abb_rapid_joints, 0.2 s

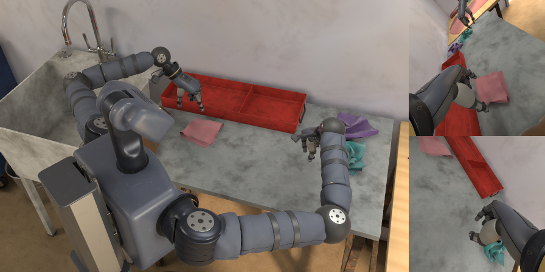R joints 79 32 -73 77 90 -64 -20, 630 -94 96, -2 -2 -100, 49 87 -2, 17, tips 15 24 124, 15 69 125, 6 43 74, -10 40 66, -22 39 60. L joints 71 81 -66 105 111 -66 -38, 473 347 130, 0 0 -100, -53 85 0, 53, tips 15 0 126, 15 -93 127, 6 -44 73, -10 -40 65, -21 -39 59. Torso joints 607. Base. Camera -229 -694 1141, 43 59 -68, 77 -63 -6
T_ROB_R: MoveAbsJ [78.5,31.9,-73.5,76.7,90.0,-64.0,-19.8], vmax, fine, tool0;
T_ROB_R: g_MoveTo 17.2;
T_ROB_R: Set_thumb [15.0,24.1,124.0];
T_ROB_R: Set_index [15.3,69.3,125.1];
T_ROB_R: Set_middle [6.3,43.3,74.3];
T_ROB_R: Set_ring [-9.7,40.2,65.8];
T_ROB_R: Set_little [-21.6,39.2,59.5];
T_ROB_L: MoveAbsJ [71.1,80.8,-65.9,104.9,110.7,-65.8,-38.2], vmax, fine, tool0;
T_ROB_L: g_MoveTo 53.0;
T_ROB_L: Set_thumb [15.1,-0.2,126.2];
T_ROB_L: Set_index [15.3,-93.0,127.2];
T_ROB_L: Set_middle [6.2,-43.6,73.1];
T_ROB_L: Set_ring [-9.8,-40.2,65.0];
T_ROB_L: Set_little [-21.3,-39.1,58.7];
Set_torso [607.2];
Set_base [0.0,0.0,0.0];

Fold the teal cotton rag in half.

T_ROB_R: MoveAbsJ [79.4,29.8,-74.5,73.3,86.3,-62.3,-14.0], vmax, fine, tool0;
T_ROB_R: g_MoveTo 12.3;
T_ROB_R: Set_thumb [15.0,26.1,124.0];
T_ROB_R: Set_index [15.4,68.3,125.1];
T_ROB_R: Set_middle [6.3,44.3,74.3];
T_ROB_R: Set_ring [-10.7,40.2,65.8];
T_ROB_R: Set_little [-20.6,39.2,59.5];
T_ROB_L: MoveAbsJ [75.6,80.5,-70.3,106.8,110.3,-64.8,-35.8], vmax, fine, tool0;
T_ROB_L: g_MoveTo 58.3;
T_ROB_L: Set_thumb [15.0,2.8,124.5];
T_ROB_L: Set_index [15.3,-96.0,125.2];
T_ROB_L: Set_middle [6.2,-43.8,74.7];
T_ROB_L: Set_ring [-9.9,-40.2,66.8];
T_ROB_L: Set_little [-21.3,-39.1,59.7];
